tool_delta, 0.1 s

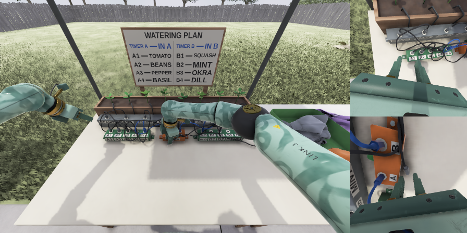R -35 523 376, -8 100 -3, 42 0 -91, 24. L -419 380 399, 16 87 47, 94 1 -34, 34. Base. Head 0 43. Camera 574, 0 68 73, 100 0 0

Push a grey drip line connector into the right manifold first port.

R499501506 L500500500 B500500500
